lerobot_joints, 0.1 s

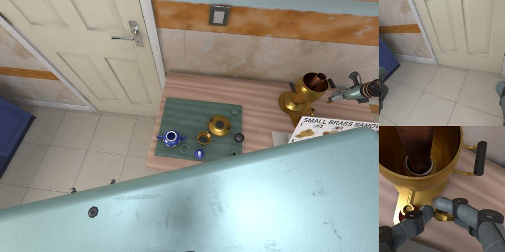R joints 2 63 42 83 -50 30, 392 -780 207, 40 -13 -91, 11 -98 19, 12, tips 0 -18 145, 12 1 143, -12 21 146. L joints -50 15 92 45 26 49, 250 372 104, 88 21 -42, 8 -95 -30, 126, tips 0 75 145, 12 -74 147, -12 -74 147. Torso joints 888. Base. Camera 109 -15 867, 40 -9 -91, -22 -98 0
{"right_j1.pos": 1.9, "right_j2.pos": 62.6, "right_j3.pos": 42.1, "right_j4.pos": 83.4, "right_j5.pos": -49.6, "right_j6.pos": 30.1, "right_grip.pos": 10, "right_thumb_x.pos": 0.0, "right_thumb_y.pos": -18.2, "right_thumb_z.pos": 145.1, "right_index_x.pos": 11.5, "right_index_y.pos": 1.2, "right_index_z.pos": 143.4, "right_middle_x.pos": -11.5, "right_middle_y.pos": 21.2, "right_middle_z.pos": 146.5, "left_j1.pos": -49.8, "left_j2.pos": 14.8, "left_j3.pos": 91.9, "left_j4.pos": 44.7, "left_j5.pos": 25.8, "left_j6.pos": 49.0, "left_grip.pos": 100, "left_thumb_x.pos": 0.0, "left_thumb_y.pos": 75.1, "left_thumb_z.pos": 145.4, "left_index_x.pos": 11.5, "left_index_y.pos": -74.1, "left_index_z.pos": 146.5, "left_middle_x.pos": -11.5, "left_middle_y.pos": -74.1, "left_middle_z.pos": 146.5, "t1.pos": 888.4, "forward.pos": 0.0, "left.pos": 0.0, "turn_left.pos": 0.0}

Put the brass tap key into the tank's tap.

{"right_j1.pos": -2.9, "right_j2.pos": 63.9, "right_j3.pos": 46.8, "right_j4.pos": 85.0, "right_j5.pos": -47.7, "right_j6.pos": 33.7, "right_grip.pos": 0, "right_thumb_x.pos": 0.0, "right_thumb_y.pos": -11.4, "right_thumb_z.pos": 142.8, "right_index_x.pos": 11.5, "right_index_y.pos": 1.5, "right_index_z.pos": 143.8, "right_middle_x.pos": -11.5, "right_middle_y.pos": 11.4, "right_middle_z.pos": 143.4, "left_j1.pos": -49.8, "left_j2.pos": 14.8, "left_j3.pos": 91.9, "left_j4.pos": 44.6, "left_j5.pos": 25.9, "left_j6.pos": 49.1, "left_grip.pos": 100, "left_thumb_x.pos": 0.0, "left_thumb_y.pos": 75.2, "left_thumb_z.pos": 145.4, "left_index_x.pos": 11.5, "left_index_y.pos": -74.1, "left_index_z.pos": 146.5, "left_middle_x.pos": -11.5, "left_middle_y.pos": -74.1, "left_middle_z.pos": 146.5, "t1.pos": 888.4, "forward.pos": 0.0, "left.pos": -0.1, "turn_left.pos": 0.0}
